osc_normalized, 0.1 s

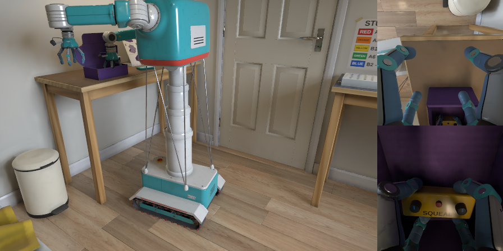R 501 -61 823, 1 -2 -100, 56 -83 2, 59, tips 0 -41 123, 34 0 123, 0 32 123, -27 0 122. L 522 235 923, 1 0 -100, 83 56 1, 90, tips 0 51 123, 51 0 123, 0 -52 123, -52 0 123. Base. Camera -654 1260 1133, 39 -84 -38, -91 -42 0

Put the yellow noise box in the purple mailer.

[0.001, -0.002, -0.005, 0.000, 0.000, 0.000, 0.30, 0.000, 0.000, 0.000, 0.000, 0.000, 0.000, 0.000, 0.000, 0.000, 0.000, 0.000, 0.000, 0.000, 0.000, 0.000, 0.000, 0.000, 0.000, -0.43, 0.000, 0.000, 0.000, 0.000, 0.000, 0.000, 0.000, 0.000, 0.000, 0.000, 0.000, 0.000, 0.000, 0.000, 0.000]
